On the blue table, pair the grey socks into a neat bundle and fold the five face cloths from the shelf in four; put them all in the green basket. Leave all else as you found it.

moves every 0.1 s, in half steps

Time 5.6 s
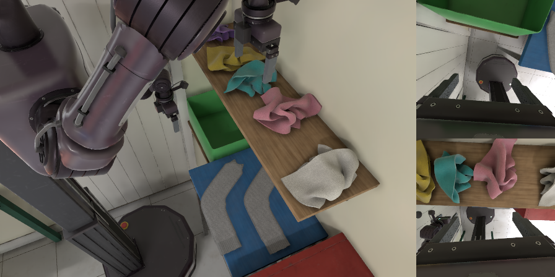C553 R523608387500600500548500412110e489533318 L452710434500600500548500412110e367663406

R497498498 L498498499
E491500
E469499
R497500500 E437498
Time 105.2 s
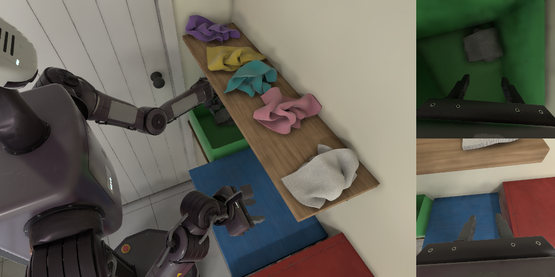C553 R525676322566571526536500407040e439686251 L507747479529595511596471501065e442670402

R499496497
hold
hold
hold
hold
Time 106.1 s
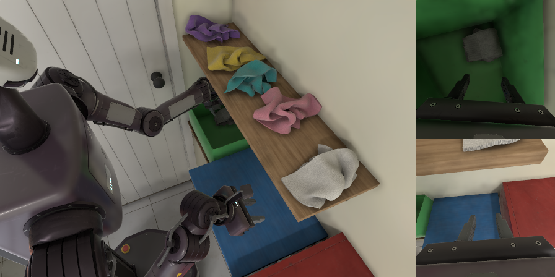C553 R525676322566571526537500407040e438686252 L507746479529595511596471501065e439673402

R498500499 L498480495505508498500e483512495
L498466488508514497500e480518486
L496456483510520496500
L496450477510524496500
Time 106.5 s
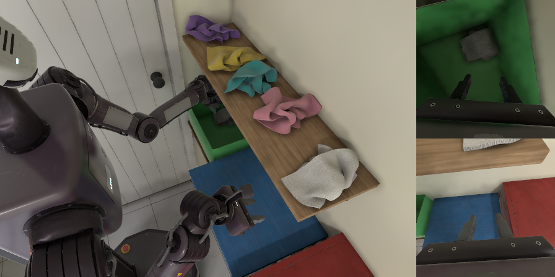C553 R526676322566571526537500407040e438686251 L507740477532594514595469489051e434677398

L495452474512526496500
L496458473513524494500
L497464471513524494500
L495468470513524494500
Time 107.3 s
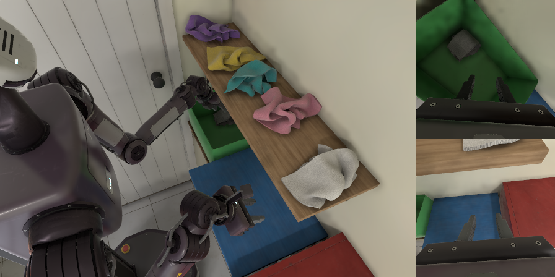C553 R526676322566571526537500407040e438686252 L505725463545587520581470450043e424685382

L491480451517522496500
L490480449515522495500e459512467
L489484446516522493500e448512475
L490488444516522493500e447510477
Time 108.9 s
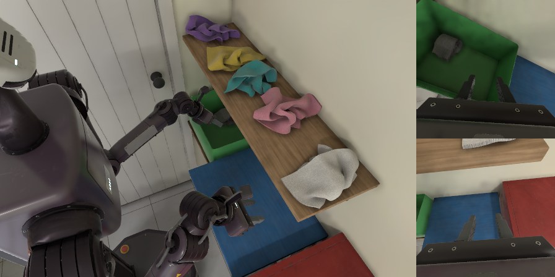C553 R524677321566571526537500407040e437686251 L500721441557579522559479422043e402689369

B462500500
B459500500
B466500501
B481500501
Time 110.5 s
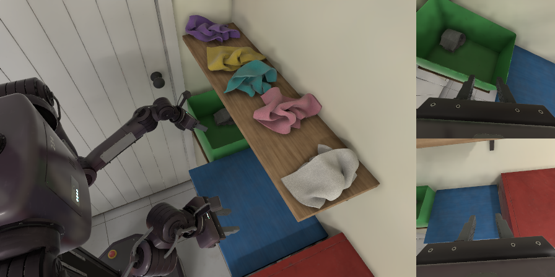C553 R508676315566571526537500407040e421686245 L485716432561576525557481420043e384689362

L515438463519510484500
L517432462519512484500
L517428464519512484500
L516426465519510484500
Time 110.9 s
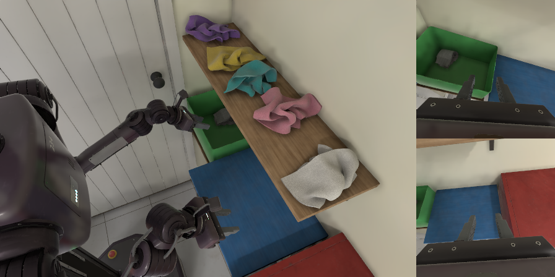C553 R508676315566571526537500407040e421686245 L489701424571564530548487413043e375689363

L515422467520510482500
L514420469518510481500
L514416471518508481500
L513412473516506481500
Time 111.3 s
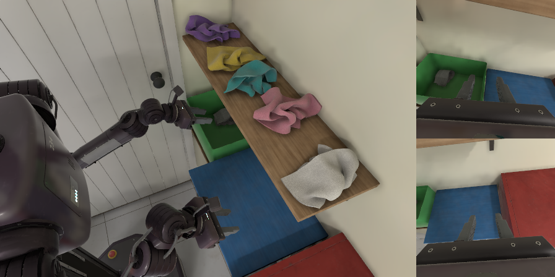C553 R508676315566571526537500407040e421686245 L493683417581549533540494409043e370689366

L515406474514504480500
L517402474515502478500
L516402476515502478500
L514408480515502478500
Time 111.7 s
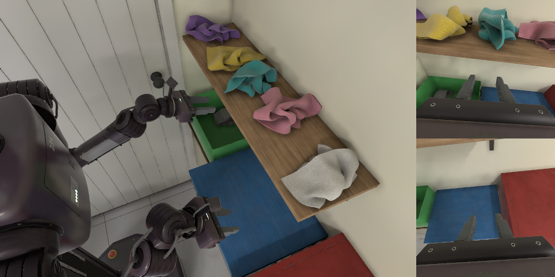C553 R508676315566571526537500407040e422686245 L496662412588531535538498407043e372689371

L515418484515502478500e522502509
L521434491513502479500
L527446496508500480500
L526462500507500483500
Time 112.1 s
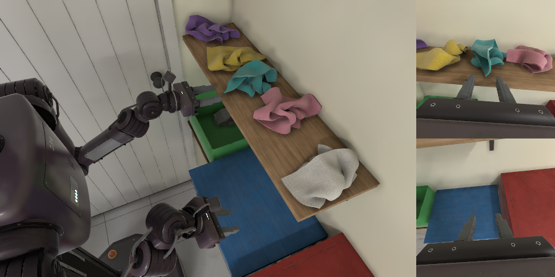C553 R508676315566571526537500407040e422686245 L502648410592515537537500407043e377689373

L518476503504500489500
L506488502502500494500
hold
hold
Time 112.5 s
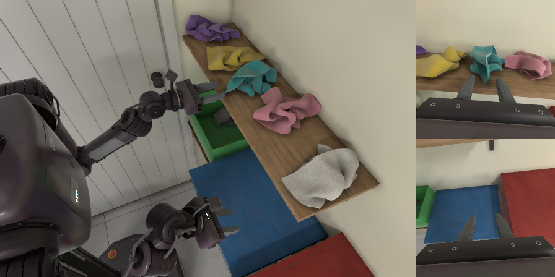C553 R508676315566571526537500407040e421686244 L504646410592511537537500407043e379689374

hold
hold
L499500502
L497500501
hold
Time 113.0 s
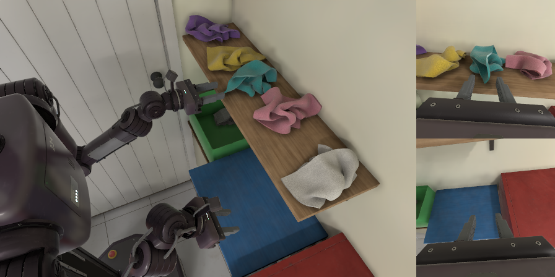C553 R508676315566571526537500407040e421686245 L504647411592511537537500407043e379689374

hold
hold
L506500502
L515502506
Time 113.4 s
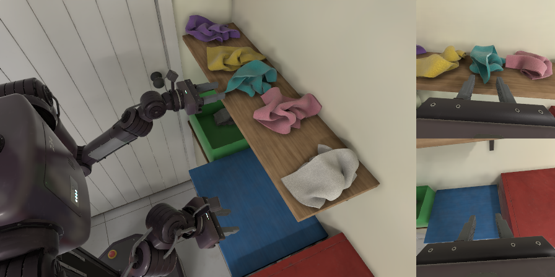C553 R508676315566571526537500407040e421686245 L505647411592511537537500407043e380689374

L524502510
L530504512
L530502512501502498500
L524502510
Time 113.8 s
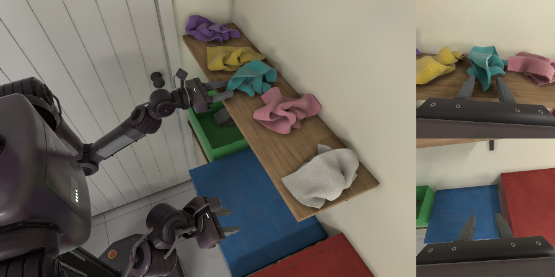C553 R508676315566571526537500407040e421686245 L512648414593510536536500407043e385689376

L517502507
L511500504
hold
hold
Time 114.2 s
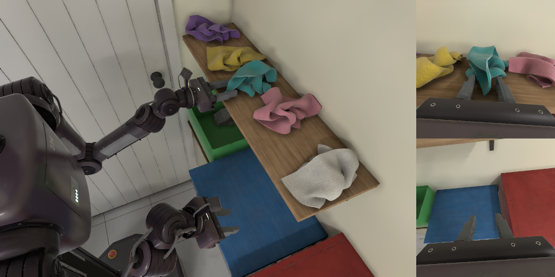C553 R508676315566571526537500407040e421686244 L514648415593510536536500407043e388689377

L498498499
hold
L498498499500500500460
L498498499500500500460
L498498499500500500460
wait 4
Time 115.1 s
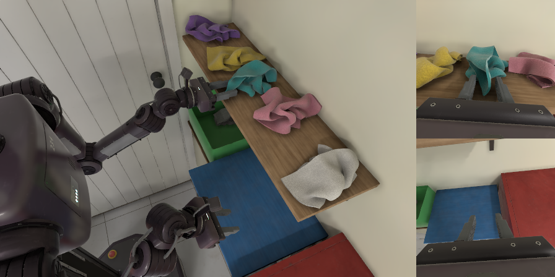C553 R508676315566571526537500407040e421686244 L514648414593510536536500407032e388689377

L496500500500500500468
hold
hold
L498498499
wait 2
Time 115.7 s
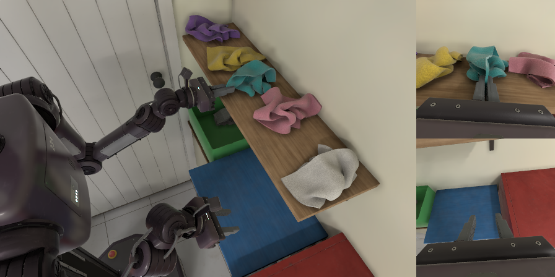C553 R508676315566571526537500407040e421686244 L514648415593510536536500407003e388689377

hold
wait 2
R498500499499498497500 L498484499504500500500
R498502499498498495500 L496468499508500501500
R496502500499496493500 L494452498511500504500
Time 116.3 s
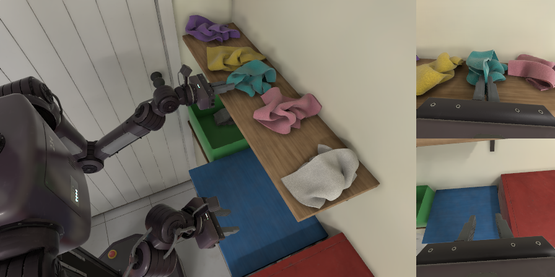C553 R508676315567569526538498407040e423685241 L514644415593510537536504407003e389689378

R496502500497494490500 L494440498515502506500
R496506500498494488500 L493432497517502507500
R496508500498492488500 L490432498519502507500
R493510501504490489500 L489426496522502509500
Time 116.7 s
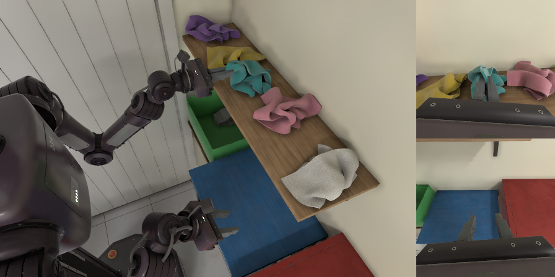C553 R508678315571564529542494410040e432675225 L513629414593510537534519408003e396687384

R491510507511486489500 L489422496526502510500
R488514508511484489500 L487418495528502511500
R486516507511484489500 L483420493528504511500
R488516504511486489500 L481426493530504512500
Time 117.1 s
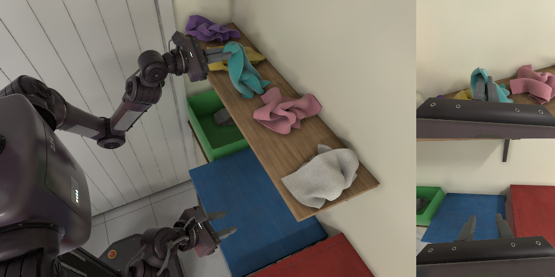C553 R506681317572555542552498415040e445652207 L510612412592510537530540413003e406680397

R488516504513486490500 L480436492530504512500
R488516504511484489500 L480456492528504511500
R488516504511484489500 L479476487528504511500
R488516504511484489500 L477492482526504515500
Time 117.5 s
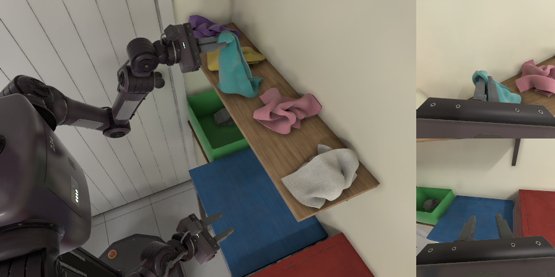C553 R504685317570545555562500421040e444645202 L506604410592511536523560424003e411675404

R488516504511484489500 L474500479526504517500
R487518506511484489500 L471504475523506518500
R487520506510482491500 L470506473525506519500
R488518504510482491500 L469506470525506519500
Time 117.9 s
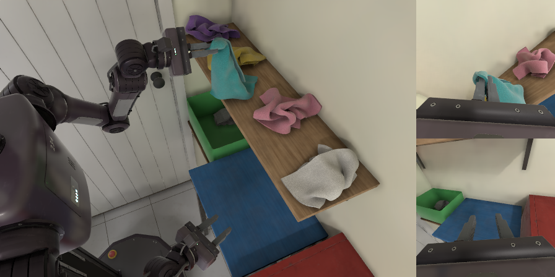C553 R502689318565535567571501430040e443641201 L500605404592517536511576436003e409673408

R486518503509484488500 L469506470525504519500
R485518505509484488500 L471508469523504518500
R487518506510484491500 L473508470523506518500
R488516504510484491500 L478514470520508521500
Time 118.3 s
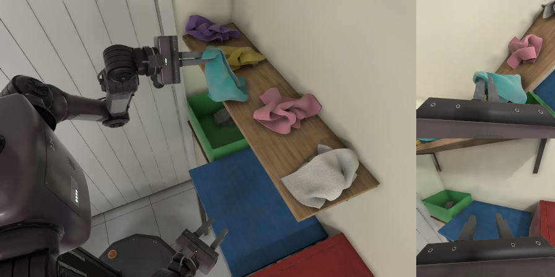C553 R499693319559525577579500439040e442642200 L495607398590524536497587450003e410670412

R488516504509484493500 L482520469519508523500
R486516503510482496500 L484530470516510526500
R485516505510482496500 L486540471513510527500
R485514505509484495500 L487552469511510526500e496510488
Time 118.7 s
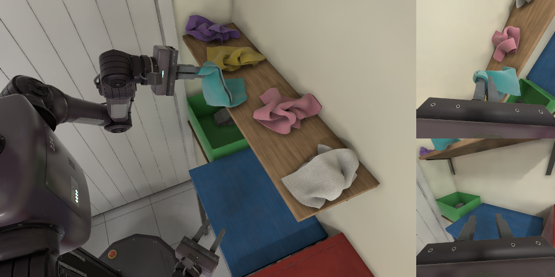C553 R497697320549517585587501450040e442643201 L492615391587537533477589461003e412672408

R487514506509484495500 L486560471514510525500
R487514506509484495500 L488568471513510527500
R485514505509486495500 L490574470511510526500
R485512505509486495500 L492574471510508523500
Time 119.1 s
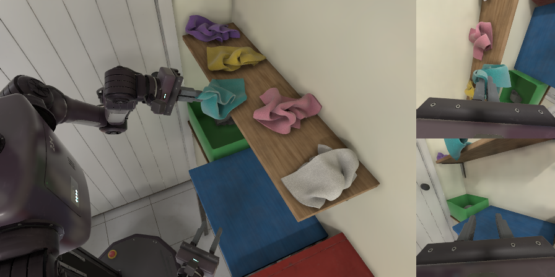C553 R494701321540509591592501460040e442646202 L490631384581550531457586472003e408674407

R488510504508486497500 L493568475511508522500
R490508503505490498500 L494552483509506516500
R495504502503494497500 L496536488504504510500
L496518494
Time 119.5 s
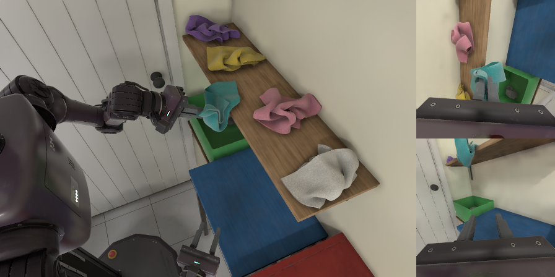C553 R493702321533505594594500467040e442649203 L490641380577557531448582479003e405675409

L496504499499502502500
R496500500
hold
hold
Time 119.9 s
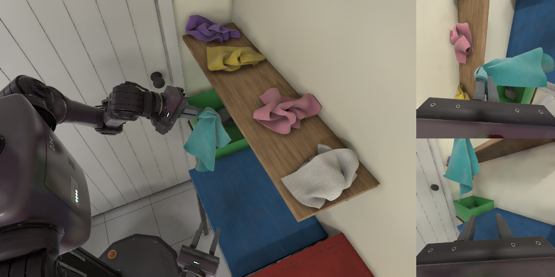C553 R493702321533505594594500467040e442649203 L490641380576557530447582479003e404676408

hold
L497498503
hold
hold
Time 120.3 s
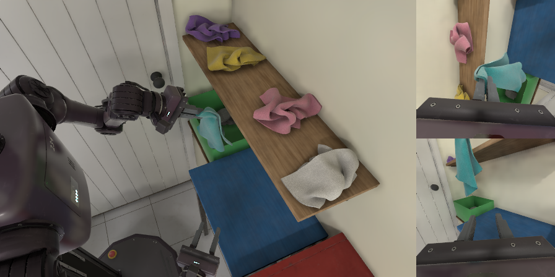C553 R493702321533505594594500467040e442649203 L490641380576557530447582479003e404676408

hold
R497498501
hold
hold
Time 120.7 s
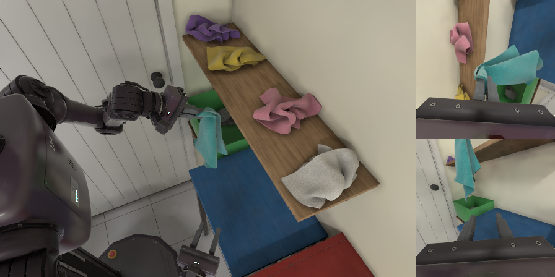C553 R493702321533505594594500467040e442649203 L490641380576557530447582479003e404676408

hold
hold
hold
hold
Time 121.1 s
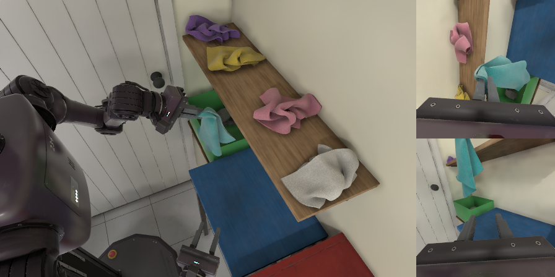C553 R493702321533505594594500467040e442649203 L490641380576557530447582479003e404676408

hold
hold
hold
hold
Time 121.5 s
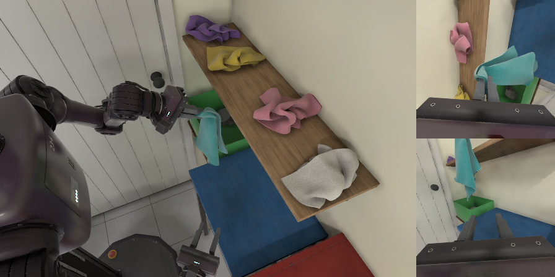C553 R493702321533505594594500467040e442649203 L490641380576557530447582479003e404676408

hold
hold
hold
hold
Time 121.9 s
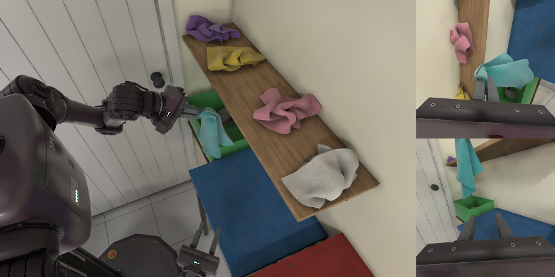C553 R493702321533505594594500467040e442649203 L490641380576557530447582479003e404676408

hold
hold
hold
hold
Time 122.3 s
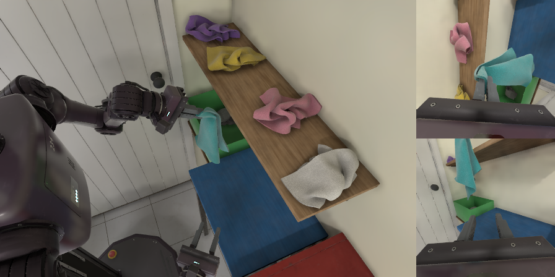C553 R493702321533505594594500467040e442649203 L490641380576557530447582479003e404676408

hold
hold
hold
hold
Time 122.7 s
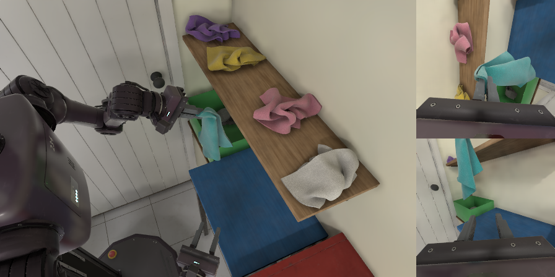C553 R493702321533505594594500467040e442649203 L490641380576557530447582479003e404676408

hold
hold
hold
hold
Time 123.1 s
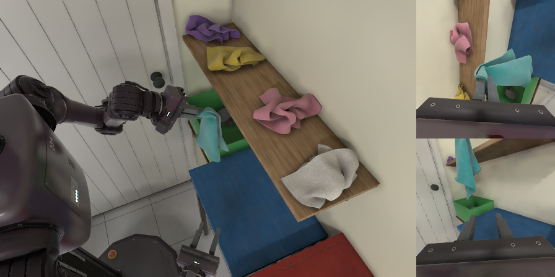C553 R493702321533505594594500467040e442649203 L490641380576557530447582479003e404676408

hold
hold
hold
hold
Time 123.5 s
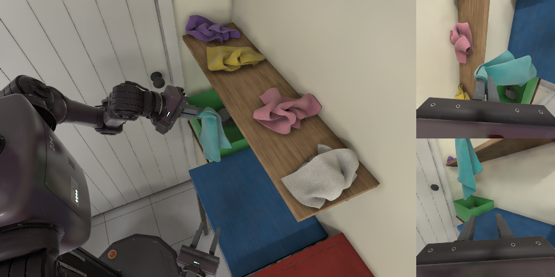C553 R493702321533505594594500467040e442649203 L490641380576557530447582479003e404676408

hold
hold
hold
hold
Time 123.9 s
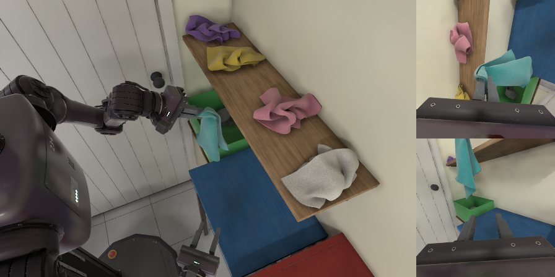C553 R493702321533505594594500467040e442649203 L490641380576557530447582479003e404676408

hold
hold
hold
hold
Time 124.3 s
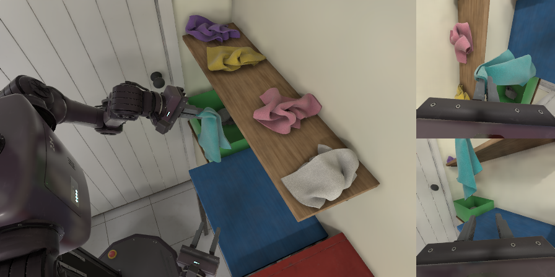C553 R493702321533505594594500467040e442649203 L490641380576557530447582479003e404676408

hold
hold
hold
hold
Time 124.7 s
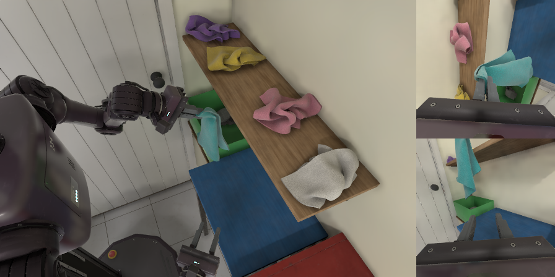C553 R493702321533505594594500467040e442649203 L490641380576557530447582479003e404676408

hold
hold
hold
hold
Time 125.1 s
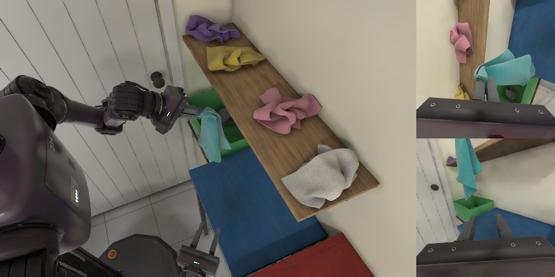C553 R493702321533505594594500467040e442649203 L490641380576557530447582479003e404676408

hold
hold
hold
hold
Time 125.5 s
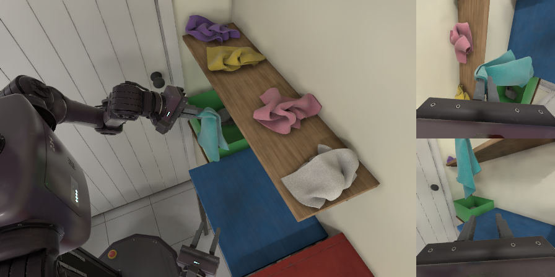C553 R493702321533505594594500467040e442649203 L490641380576557530447582479003e404676408

hold
hold
hold
hold
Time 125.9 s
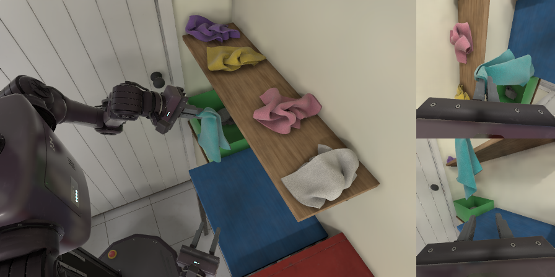C553 R493702321533505594594500467040e442649203 L490641380576557530447582479003e404676408

hold
hold
hold
hold
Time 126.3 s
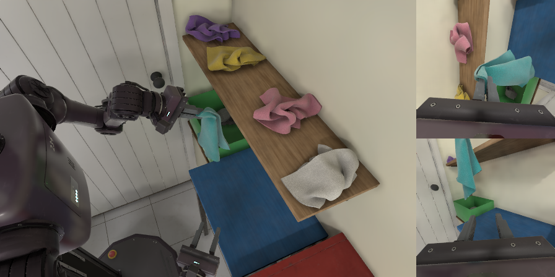C553 R493702321533505594594500467040e442649203 L490641380576557530447582479003e404676408

hold
hold
hold
hold
